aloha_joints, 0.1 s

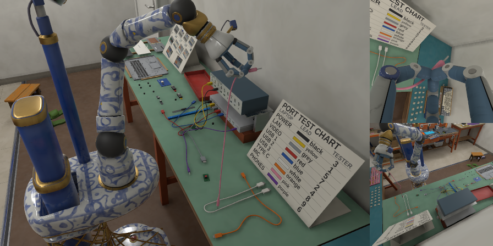R joints -67 28 -128 83 39 65 42, 473 -220 1337, 61 -46 -64, -25 -89 39, 0, tips 0 -7 133, 6 4 130, -7 7 134. Torso joints 473. Base. Camera 26 -916 1722, 27 77 -57, 94 -35 -3
[-1.176, 0.492, -2.233, 1.453, 0.675, 1.136, 0.729, 0.00, 0.000, -0.007, 0.133, 0.006, 0.004, 0.130, -0.007, 0.007, 0.134, 0.473, 0.000, 0.000, 0.000]

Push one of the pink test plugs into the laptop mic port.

[-1.292, 0.515, -2.285, 1.472, 0.723, 1.171, 0.676, 0.12, 0.000, 0.012, 0.116, -0.014, -0.008, 0.110, 0.018, -0.010, 0.107, 0.473, 0.000, 0.000, 0.000]
